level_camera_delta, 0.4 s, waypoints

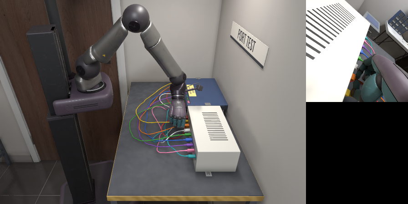R 122 662 840, 0 100 -2, -3 -2 -100, 0, tips 17 34 106, 19 53 108, 6 43 74, -10 40 66, -21 39 59. Base. Camera 710, -1 52 85, 100 1 0

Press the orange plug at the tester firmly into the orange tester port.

R500501501500500500500t501513494i502490494m500500497r500500497l501500497 B500500500
